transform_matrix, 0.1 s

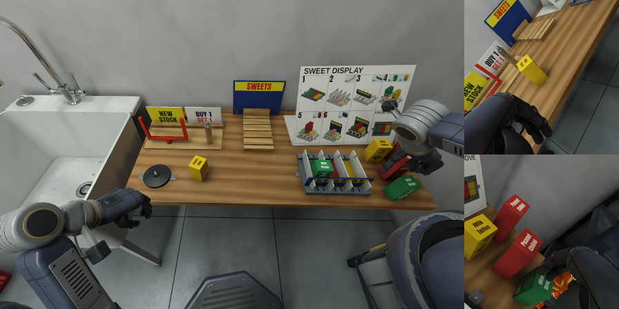R 351 -553 138, -1 0 -100, -3 -100 0, 71, tips 15 4 124, 24 90 125, 6 90 125, -10 40 65, -21 39 59. L 332 199 102, 0 0 -100, -77 64 0, 14, tips 15 -32 124, 24 -61 126, 7 -60 125, -10 -40 66, -22 -40 59. Base. Camera 107 -13 615, 61 -10 -78, -16 -99 0
right matrix: 1.000 -0.026 -0.010 0.351 -0.026 -1.000 0.003 -0.553 -0.010 -0.003 -1.000 0.138; gripper: 0.071; thumb: 0.015 0.004 0.124; index: 0.024 0.090 0.125; middle: 0.006 0.090 0.125; ring: -0.010 0.040 0.065; little: -0.021 0.039 0.059
left matrix: -0.644 -0.765 0.005 0.332 -0.765 0.644 -0.001 0.199 -0.003 -0.004 -1.000 0.102; gripper: 0.014; thumb: 0.015 -0.032 0.124; index: 0.024 -0.061 0.126; middle: 0.007 -0.060 0.125; ring: -0.010 -0.040 0.066; little: -0.022 -0.040 0.059
base: 0.000 0.000 0.000

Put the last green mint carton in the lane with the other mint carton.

right matrix: 1.000 0.018 -0.003 0.331 0.018 -1.000 -0.006 -0.597 -0.003 0.006 -1.000 0.129; ring: -0.010 0.040 0.066
left matrix: -0.644 -0.765 0.005 0.332 -0.765 0.644 0.000 0.199 -0.003 -0.004 -1.000 0.102; ring: -0.010 -0.040 0.065; little: -0.021 -0.040 0.059
